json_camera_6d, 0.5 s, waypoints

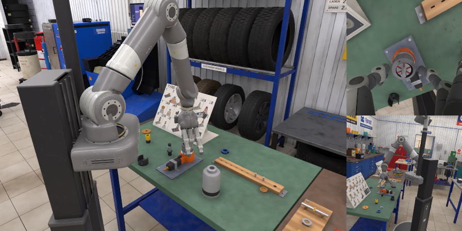R 72 139 1270, 2 91 41, 24 39 -89, 69, tips 0 -47 176, 30 125 157, 0 45 178, -30 125 157. Base. Camera 752, -2 -91 -40
{"arm": {"position": [0.072, 0.139, 1.270], "rotation": [0.971, -0.118, 0.210, 0.240, 0.390, -0.889], "gripper": 0.069, "thumb": [0.000, -0.047, 0.176], "index": [0.030, 0.125, 0.157], "middle": [0.000, 0.045, 0.178], "ring": [-0.030, 0.125, 0.157]}, "base": [0.000, 0.000, 0.000]}

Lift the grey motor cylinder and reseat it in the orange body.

{"arm": {"position": [0.073, 0.144, 1.272], "rotation": [0.970, -0.118, 0.213, 0.243, 0.388, -0.889], "gripper": 0.061, "thumb": [0.000, -0.043, 0.176], "index": [0.030, 0.125, 0.157], "middle": [0.000, 0.041, 0.178], "ring": [-0.030, 0.124, 0.157]}, "base": [0.000, 0.000, 0.000]}
